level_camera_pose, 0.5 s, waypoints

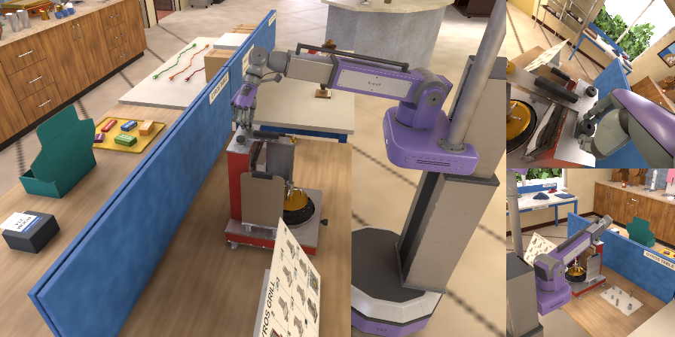R -24 604 1103, 0 100 0, -47 0 -88, 25, tips 15 27 123, 25 66 123, 7 67 123, -8 31 78, -18 32 70. Base. Camera 1021, 0 59 81, 100 1 0
R494651526500600500453500412025t500500500i500500500m500500500r500500500l500500500 B500500500

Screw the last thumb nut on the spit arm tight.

R494651526501600500410501456008t503520493i498488497m499491496r500498494l503499494
